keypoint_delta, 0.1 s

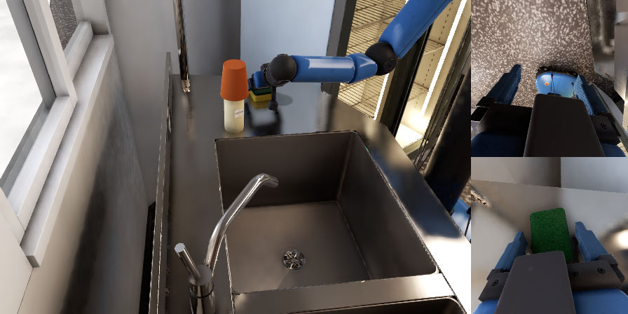R 84 627 1127, -21 64 74, 96 0 28, 86. L 752 529 398, 0 100 0, -90 0 44, 94. Camera 961, 0 64 77, 100 0 0

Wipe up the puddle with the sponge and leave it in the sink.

R500507501535498510462499489 L500500500
